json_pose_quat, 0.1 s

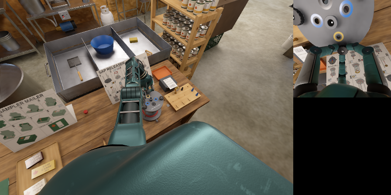R 432 -407 200, 0 -1 -100, 89 46 -1, 25, tips 0 -20 152, 19 11 152, -18 10 152. Base. Head -46 57. Camera 78 -50 900, 37 -39 -84, -72 -69 0
{"arm": {"position": [0.432, -0.407, 0.200], "rotation": [0.000, 0.518, 0.855, -0.005], "gripper": 0.025, "thumb": [0.000, -0.020, 0.152], "index": [0.019, 0.011, 0.152], "middle": [-0.018, 0.010, 0.152]}, "base": [0.000, 0.000, 0.000], "head": [-0.805, 1.001]}

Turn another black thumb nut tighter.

{"arm": {"position": [0.433, -0.407, 0.201], "rotation": [0.001, 0.517, 0.856, -0.005], "gripper": 0.026, "thumb": [0.000, -0.021, 0.151], "index": [0.020, 0.011, 0.151], "middle": [-0.019, 0.011, 0.151]}}
